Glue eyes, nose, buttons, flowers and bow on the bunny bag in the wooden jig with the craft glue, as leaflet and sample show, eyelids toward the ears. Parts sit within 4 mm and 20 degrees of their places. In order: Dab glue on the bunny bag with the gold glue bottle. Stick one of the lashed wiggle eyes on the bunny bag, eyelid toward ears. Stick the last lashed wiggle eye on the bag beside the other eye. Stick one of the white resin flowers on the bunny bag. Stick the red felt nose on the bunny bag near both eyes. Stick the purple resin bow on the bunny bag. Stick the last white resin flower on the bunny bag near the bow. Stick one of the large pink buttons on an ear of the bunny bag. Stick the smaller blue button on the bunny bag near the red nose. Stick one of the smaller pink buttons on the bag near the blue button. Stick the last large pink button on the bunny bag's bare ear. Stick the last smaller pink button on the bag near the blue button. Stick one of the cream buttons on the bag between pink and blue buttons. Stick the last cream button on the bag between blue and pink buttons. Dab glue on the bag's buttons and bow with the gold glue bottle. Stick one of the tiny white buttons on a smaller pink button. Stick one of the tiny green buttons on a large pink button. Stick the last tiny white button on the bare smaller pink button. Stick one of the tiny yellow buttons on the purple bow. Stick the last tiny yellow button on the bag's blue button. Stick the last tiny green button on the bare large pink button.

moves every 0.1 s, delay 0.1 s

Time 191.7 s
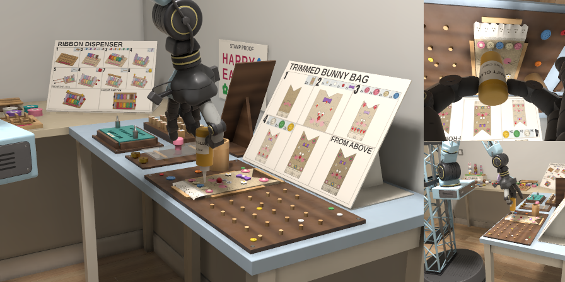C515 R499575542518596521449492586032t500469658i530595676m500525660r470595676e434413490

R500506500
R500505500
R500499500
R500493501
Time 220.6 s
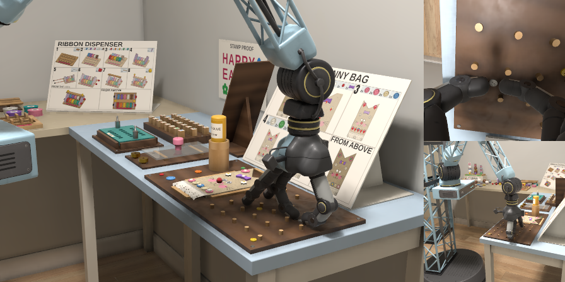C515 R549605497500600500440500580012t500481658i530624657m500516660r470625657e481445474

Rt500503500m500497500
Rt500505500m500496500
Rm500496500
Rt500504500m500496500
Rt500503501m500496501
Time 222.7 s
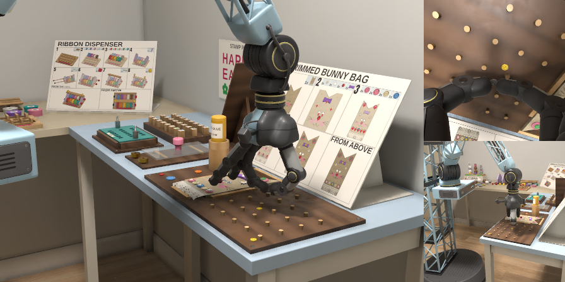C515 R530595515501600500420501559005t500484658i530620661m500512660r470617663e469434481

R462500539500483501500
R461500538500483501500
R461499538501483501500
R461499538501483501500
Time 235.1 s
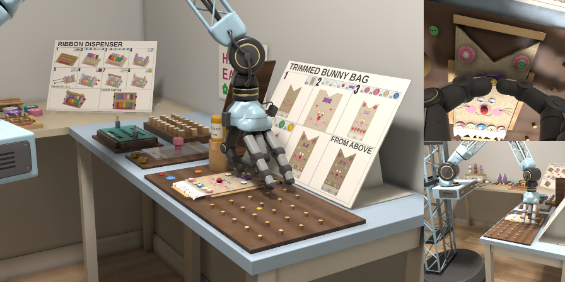C515 R524600557500600500560500420005t500484658i530616664m500513660r470620661e447445549

hold
R499500502
R498501503500501500500
R498503503
R500503501
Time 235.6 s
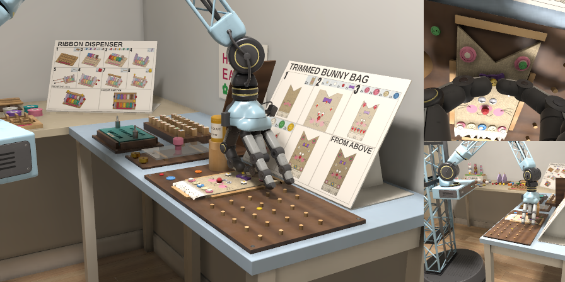C515 R524600557500600500560500420005t500484658i530616664m500513660r470620661e447445550

R500503500
R500503500
hold
hold
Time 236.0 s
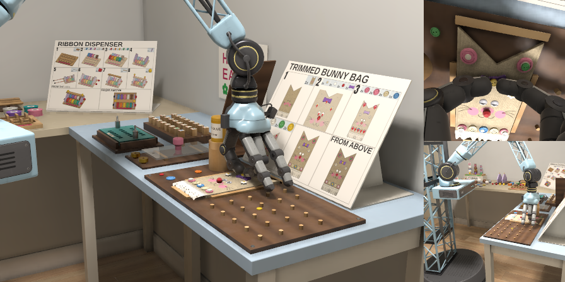C515 R524601558500600500560500420005t500484658i530616664m500513660r470620661e447446550

hold
Rm500499500
R500499500t500500499m500499500
Rt500499500m500501500
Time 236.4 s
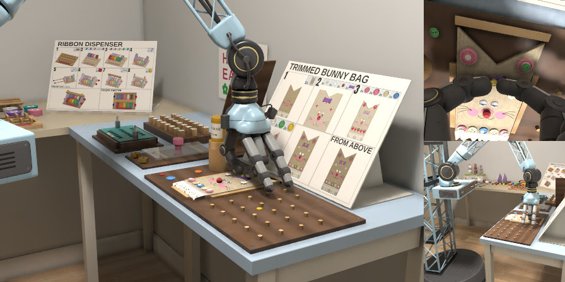C515 R524601558500600500560500420005t500484658i530616664m500513660r470620661e447446550

R500498500
R500496500t500498500m500502499
R501494498500500499500t500497500i500504497m500503500r500502498
R505494493497500497500i500506495r500503497
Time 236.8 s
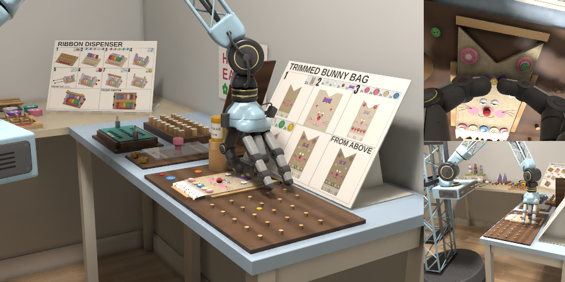C515 R524600557501600500560500420008t500483658i530617663m500514659r470620661e447445550

R508496488495500496500i500507495m500502501r500504497
R506500491496500497500i500505496r500505496
R503504496
R500505499i500501499m500501500
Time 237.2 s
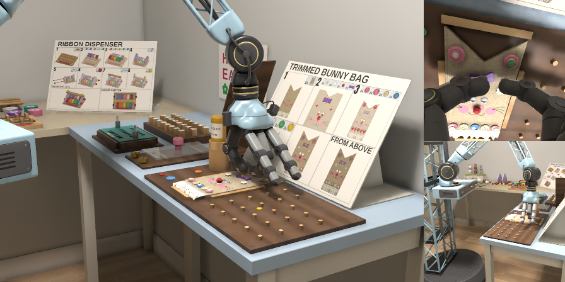C515 R527599554504600495559493420011t500481658i530624658m500516660r470624658e445446552

R499505500r500501499
Rr500502498
hold
R500501500
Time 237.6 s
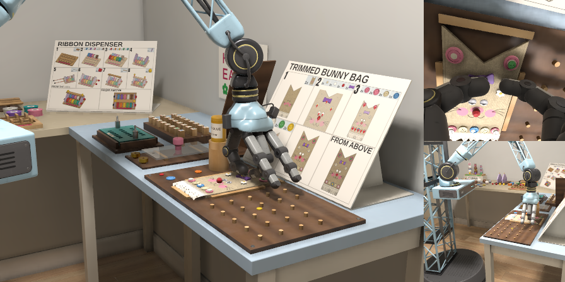C515 R526600554504600495559493420012t500481657i530624657m500517660r470623659e445446552

Rt500499501
R500500500
R500496500
R500492498499499500500
R501488489500495500500
R502488477501489501500
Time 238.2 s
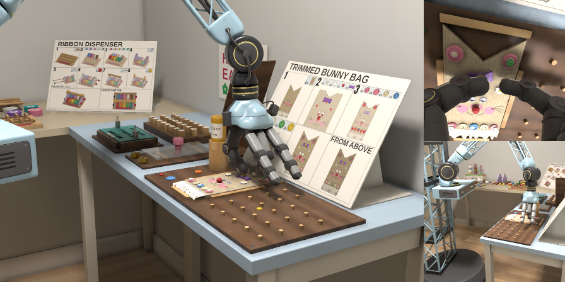C515 R526598552505600495562493422013t500481658i530624657m500517660r470623659e445444551

R503491462501483502500
R503497453501479502500
R503500448501477503500
R504500447502476503500
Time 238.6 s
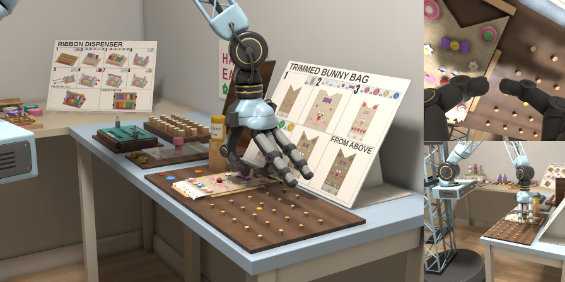C515 R528596534504600498582496443013t500481658i530624657m500517660r470623659e452437535

R503501448501476503500
R503503451501478503500
R502511466501484502500
R502517481500492501500
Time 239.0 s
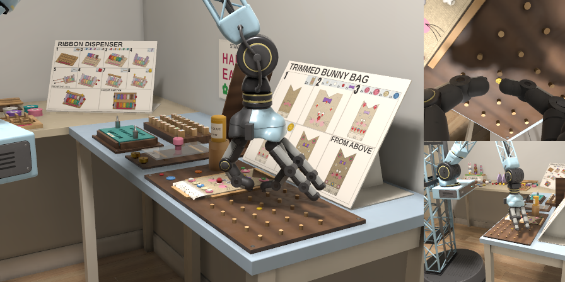C515 R529598515501600500596499470013t500481658i530625657m500517660r470623659e461435518

R500513494
R500505499500499500500
hold
hold
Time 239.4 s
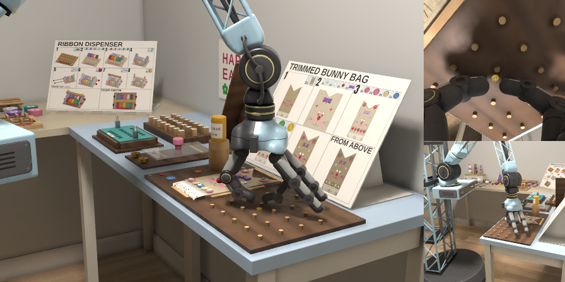C515 R529601513500600500596500473013t500481658i530624657m500517660r470623659e463437517

R501501500
R501502500
R501504500
R501506500
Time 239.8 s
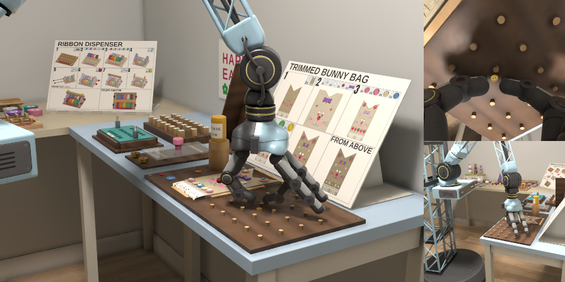C515 R530602513500600500596500473013t500481658i530624657m500517660r470623659e464437517

R500507500
R500507500
R500505500
R500503500
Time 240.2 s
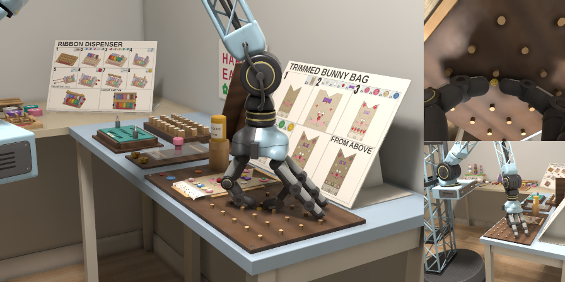C515 R530605513500600500596500473013t500481658i530624657m500517660r470623659e466439517

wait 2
Rt500503500m500497500r500502498
Rt500505500m500495500
hold
Rt500504500m500495500
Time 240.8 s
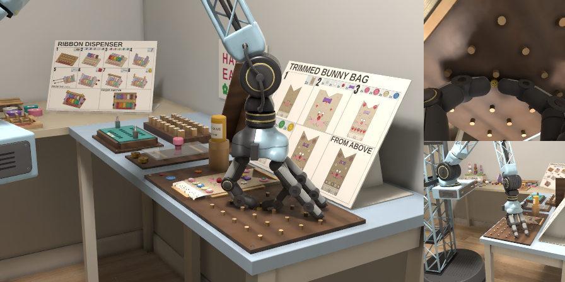C515 R530605513500600500596500473005t500484657i530624657m500513660r470622660e466439517

Rt500500501m500499500
Rt500499500i500498502m500498499r500502498
Ri500495504r500500499
Ri500494505r500499500
Rm500499499
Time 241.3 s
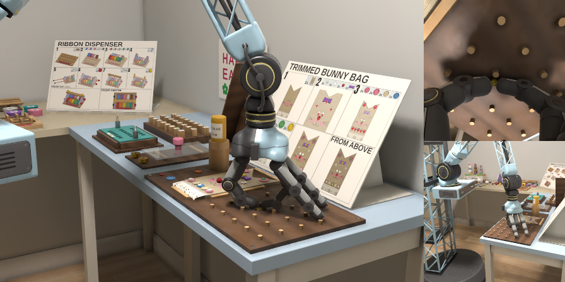C515 R530605513500600500596500473005t500484658i530621660m500512660r470619662e466439517

Rt500501500i500497503r500502499
Rm500499500
R500499500
R500494500i500501499
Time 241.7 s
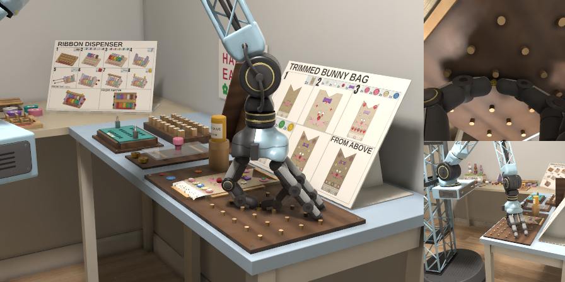C515 R530605513501600500596499473005t500484658i530619662m500513660r470620662e466439517

R498486501500502500500m500498499r500499501
R494476505500504500500r500498502
R485476514499509500500r500498501
R473485526499516500500r500500499
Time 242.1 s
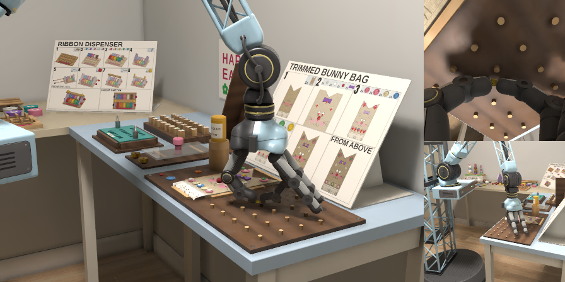C515 R528598515501600500595499469005t500484658i530617664m500512660r470619662e459434519

R465495535499521499500r500501499
R462499537499523499500r500499501
R462500537500523499500
R463500536500522499500
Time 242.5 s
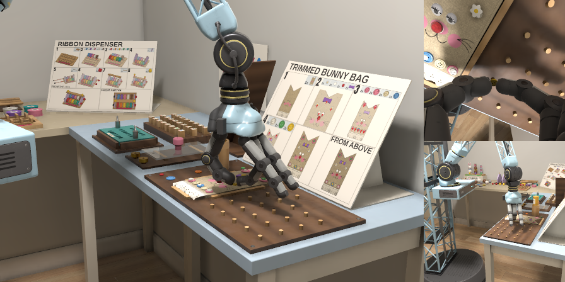C515 R514595529502600499581498442005t500484658i530617664m500512660r470618662e445431531

R466501533499520499500e471497521
R470504529499517499500
R479508520500512500500
R490512510500506500500
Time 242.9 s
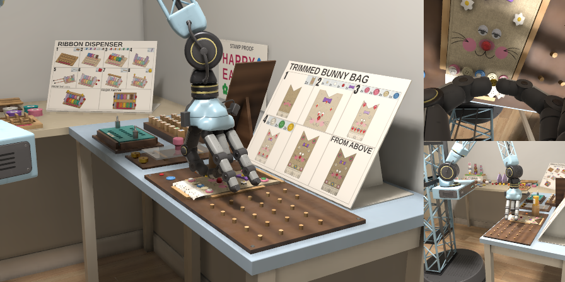C515 R500596542503600497562496422005t500484658i530617664m500512660r470617664e435431539

R498512502
hold
hold
hold
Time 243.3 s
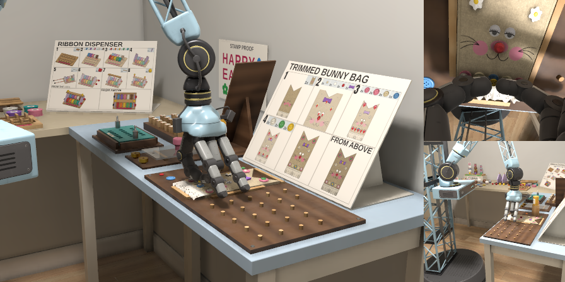C515 R499600543503600497559496420005t500484658i530617664m500512660r470617664e437432540

hold
R500502500
R499504501
R499505501
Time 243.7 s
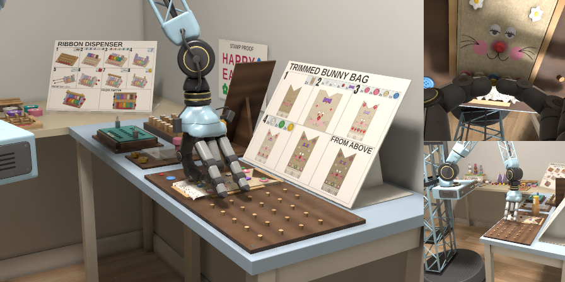C515 R499601543502600497560496420005t500484658i530617664m500512660r470617664e437433541

R500504500
hold
hold
Ri500502498m500499500
R500499500i500501499
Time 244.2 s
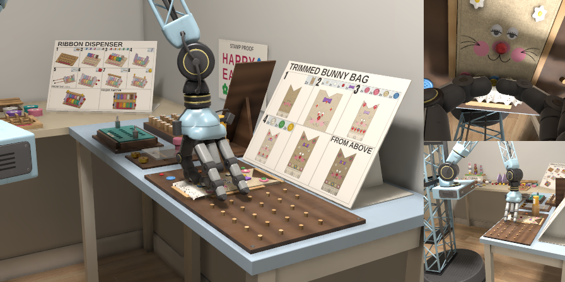C515 R499602543502600497560496420005t500484658i530617664m500512660r470617664e438433541

Rt500499500i500501500m500501500
R500499500
R500497500t500498500m500502500
R501494499t500497500i500504497m500504500r500503497
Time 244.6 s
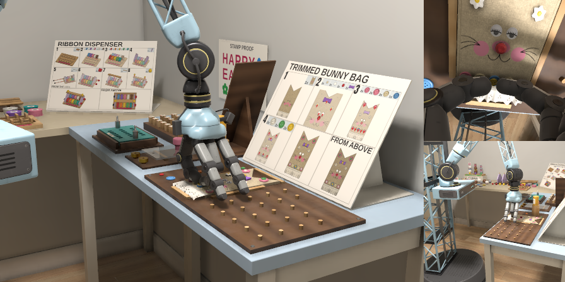C515 R499601543502600497560496420006t500483658i530616664m500513660r470617664e437433541

R505494493499499499500i500506495r500505495
R508497488497499498500i500506495r500506495
R506501490r500506496
R503503496i500504496
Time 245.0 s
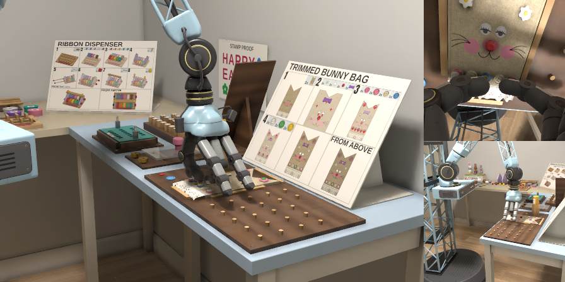C515 R501600540504600495560493420012t500481658i530621660m500516660r470623658e437433541

R501504499r500501499
R500504500i500503497
R499503500r500502498
Ri500503497r500504496
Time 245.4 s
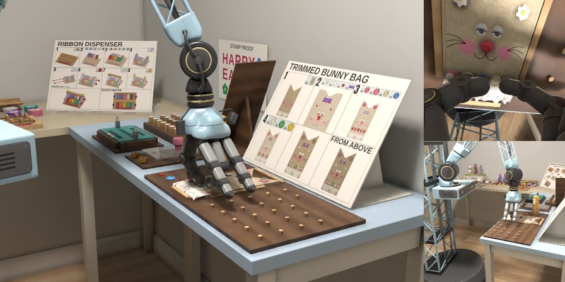C515 R501601540504600495560493420012t500482657i530621660m500517660r470621660e438433541

Ri500503497
hold
R500500500i500503497
R500497500t500499502r500503497
R502492500500501500500
R513487499499505500500t500499501i500503497
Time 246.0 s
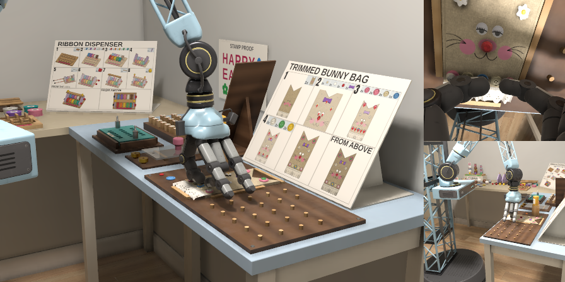C515 R501600540504600495560493420012t500481658i530619662m500517660r470622660e437433541

R526485500499510501500
R540491506498518503500t500500499i500506494
R547497516498525504500r500503497
R538501534498529504500
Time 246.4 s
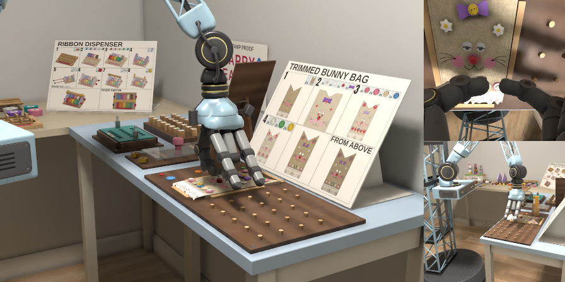C515 R513595541500600492543493410013t500481658i530618663m500517660r470621660e440440548

R523500548498531503500
R511500556499530503500r500503497
R507501558499528504500
R506502557500528504500
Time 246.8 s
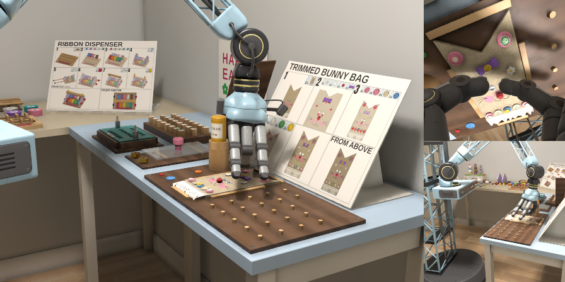C515 R522595561490599492501492400013t500481658i530619662m500517660r470620661e441454563

R504504555501527504500r500503497
R502510542502520503500
R502516525502512501500r500503497
R501513510501506500500r500503497
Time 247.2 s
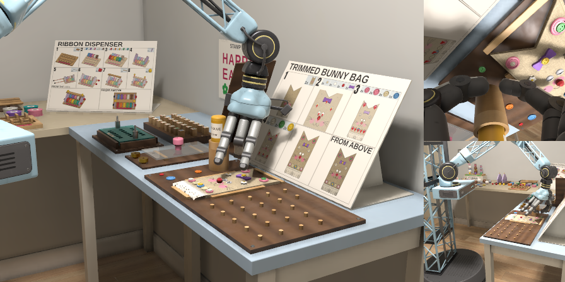C515 R523598581482598496469490405013t500481658i530619662m500517660r470618663e442464570

R501505503501502500500r500503497
hold
Rr500505496
R499501499r500506495
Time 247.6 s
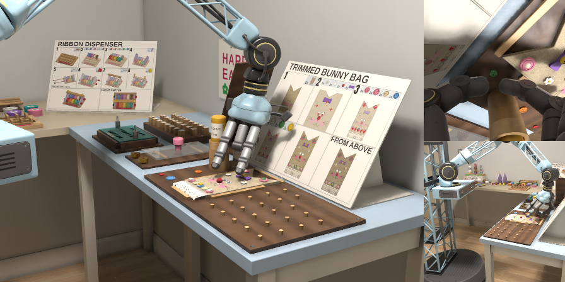C515 R524600583482598497466491406013t500481658i530619662m500517660r470616665e443465570

R499504500501502500500
R499507500501504500500r500505496
R500508500r500505496
R500507500r500505496
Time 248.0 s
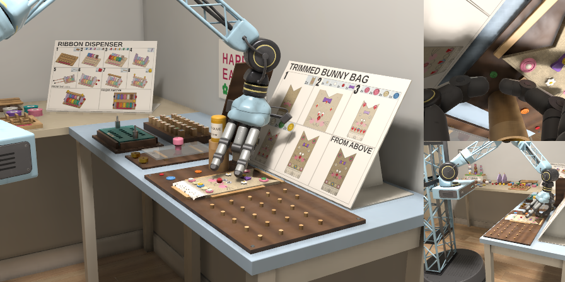C515 R523602583482598498463492408013t500481658i530619662m500517660r470620661e444466570

R500504500r500503497
R500503500
Ri500506494
Ri500507494
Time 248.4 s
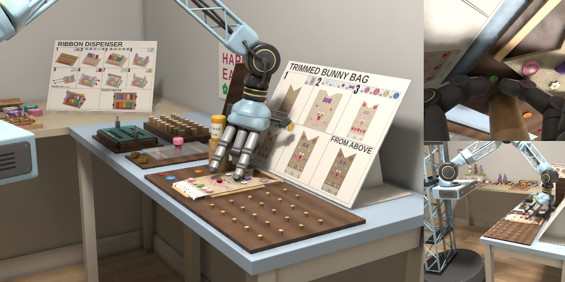C515 R523604583482598498463492408013t500481658i530620661m500517660r470624657e444467571

Ri500507494
Ri500506494
R500500499t500501501i500502498m500498500
Rt500505501m500495500
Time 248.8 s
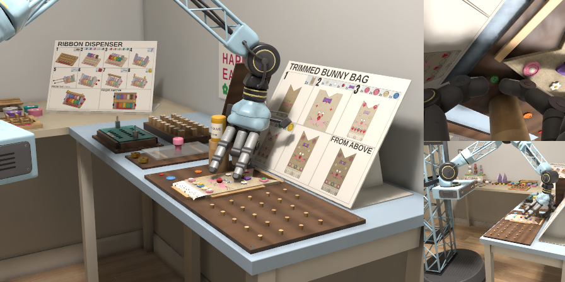C515 R523604583482598498463492408012t500481657i530624657m500517660r470624657e444466571

Ri500501499m500495500
Rt500505500m500495500
Rt500504500m500495500
Rt500500499m500498498r500499501
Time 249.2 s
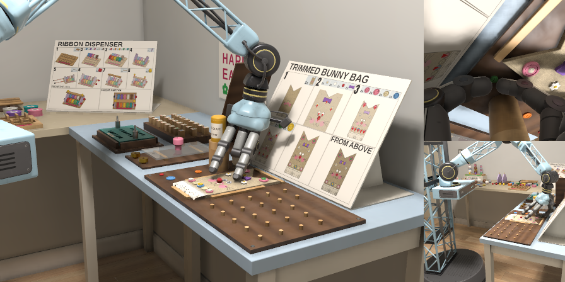C515 R523604583482598499463492408004t500485658i530622659m500513661r470624657e444466571

Ri500500499r500496503
Ri500499501r500495505
Rr500495505
Rr500496503
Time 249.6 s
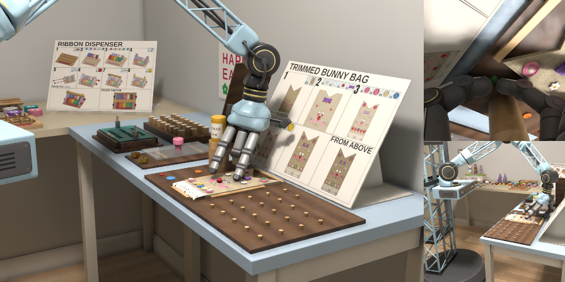C515 R523604583482598498463492408005t500484658i530620661m500512660r470621660e444466571

Ri500499500m500498500r500499501
hold
R500496500
R500491500i500496503m500498499
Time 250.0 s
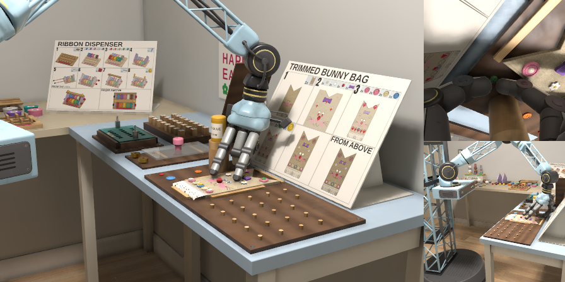C515 R523604583482598498463492408005t500484658i530620661m500512660r470618663e444466571

R500484498
R500480495
R500482483502499499500
R501488472503498499500
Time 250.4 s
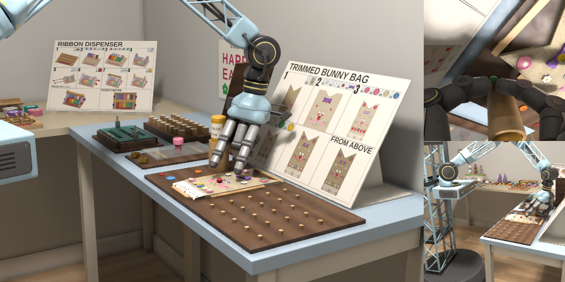C515 R524597582483598499463492407005t500484658i530616663m500512660r470619662e442461568

R501496469503498499500
R502503476502498500500
R500510488501499500500
R500512496
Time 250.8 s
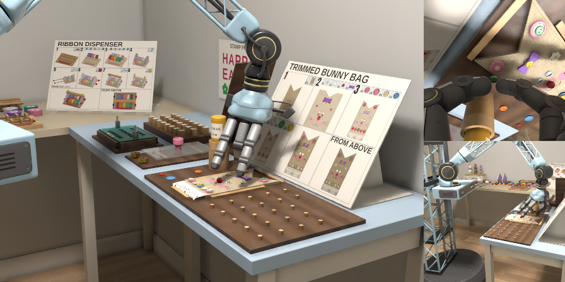C515 R524597571484599503466497406005t500484658i530616664m500512660r470620662e445457562

R499509499
hold
hold
hold
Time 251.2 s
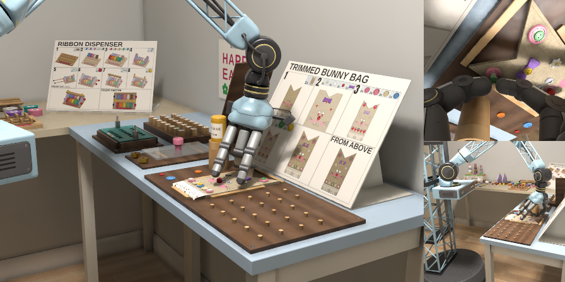C515 R524600570484599503465497406005t500484658i530616664m500512660r470620662e446458563

R501501500
R502501500
R502502500
R501503500
R500504500
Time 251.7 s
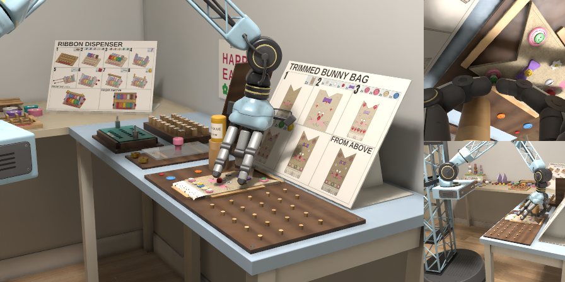C515 R525600570484599503465497406005t500484658i530616664m500512660r470620662e447458563

R500503500
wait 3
R500499500m500499500
Rt500499500m500501500
R500499500
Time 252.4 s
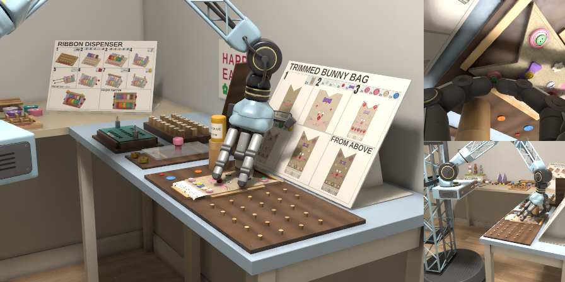C515 R525601570484599503465497406005t500484658i530616664m500512660r470620662e447459563

R500496500t500498500m500502500
R500494498t500497500i500504497m500504500r500502498
R499495491498499500500t500498500i500506495m500504500r500504497
R498498484496499501500i500507495r500504496
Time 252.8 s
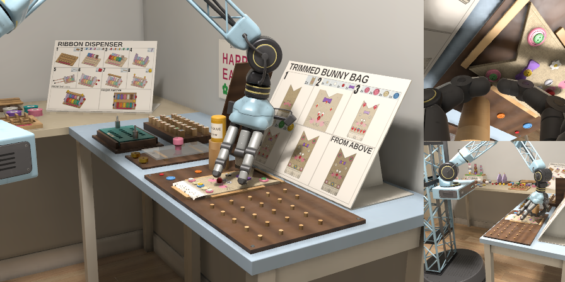C515 R525599569484599502466496406010t500482658i530619661m500515660r470620661e446458563

R498501488i500505496
R499503495r500503497
R500505500i500501499
R500505500
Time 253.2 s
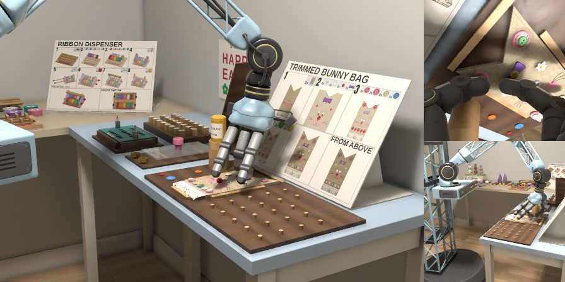C515 R524600566483599499466493406012t500481658i530624658m500517660r470624657e446458563

hold
R500501500
Rt500499501
hold
R500500500
R500497500
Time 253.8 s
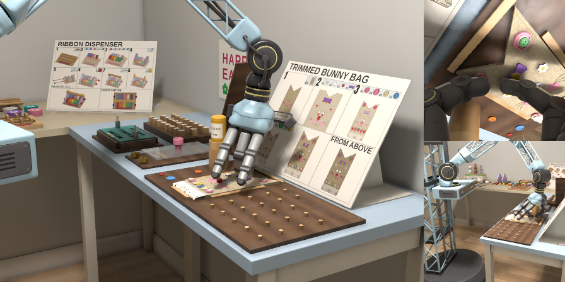C515 R524601566483599499466493406012t500482657i530624657m500517660r470624657e447459563

R500491500500501500500t500498502
R497479500500505498500t500499501e486487499
R493467499500511496500e475478498
R487458499500519492500
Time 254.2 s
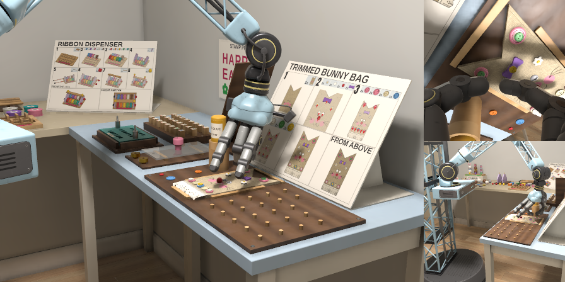C515 R523593566486599500459495409013t500481658i530624657m500517660r470624657e441453562

R484455499499525490500
R485459499498524491500
R489468500498519493500
R494483500498511496500
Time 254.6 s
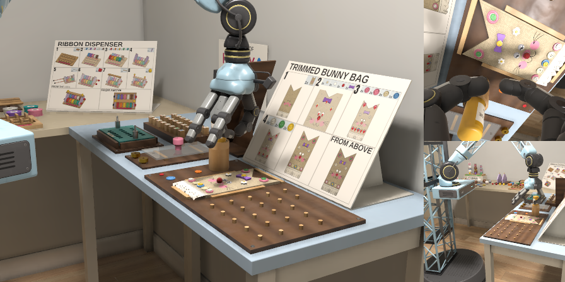C515 R517576565499600502431500427013t500481658i530624657m500517660r470624657e423442561

R498493500
R500500500
hold
R500500500m500501500
